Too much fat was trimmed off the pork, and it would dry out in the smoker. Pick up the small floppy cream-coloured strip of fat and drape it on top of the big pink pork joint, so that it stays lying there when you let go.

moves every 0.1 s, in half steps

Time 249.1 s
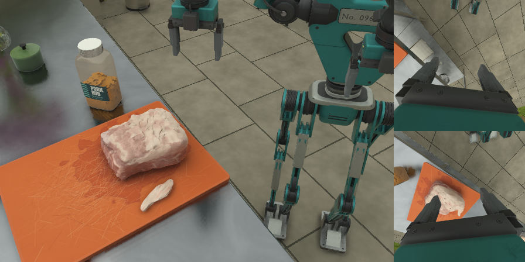C543 R492625444500600500596500473094e493583517 L586630405500600500596500473094e657594406

R500500500500500500468
R497504490498502501500
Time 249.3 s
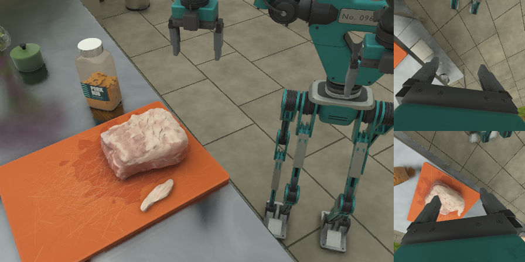C543 R492625444500600500596500473093e493583517 L586630405500600500596500473094e657594406

R491510475495508503500
R483522452493512504500
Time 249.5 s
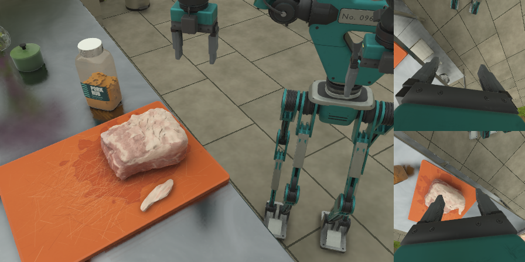C543 R491627440499600497595501470070e493583515 L586630405500600500596500473094e657594406

R475532431491514505500
R471540415488516507500
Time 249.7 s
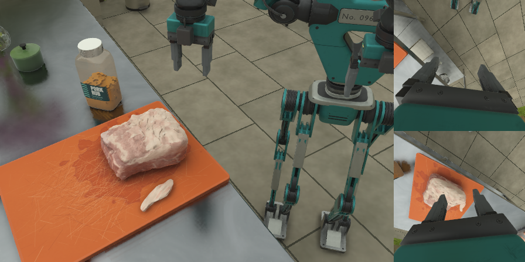C543 R488631432496600494593501464062e493581510 L586630405500600500596500473094e657594406

R467544408486518508500
R464548408487520510500
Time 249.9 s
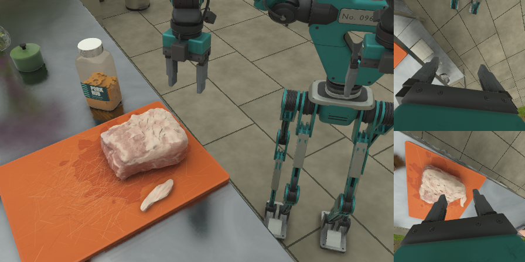C543 R486634424494599491591502460062e494580503 L586630405500600500596500473094e657594406

R464550408487520510500
R464554410486520508500
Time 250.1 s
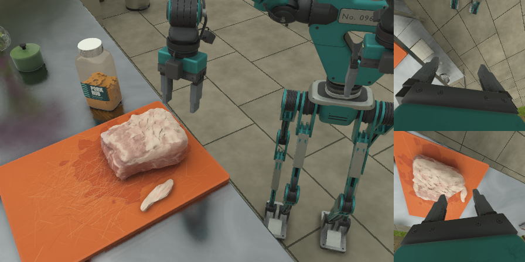C543 R481641412489598487587503451062e495580494 L586630405500600500596500473094e657594406

R463558413484522509500
R463562418484522509500e498534435
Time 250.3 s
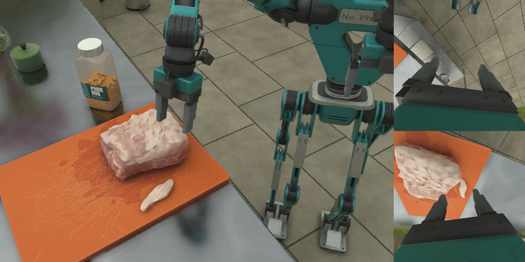C543 R477648403485597483583503444062e496582486 L586630405500600500596500473094e657594406

R463566422484520509500e496542436
R462572432486518508500
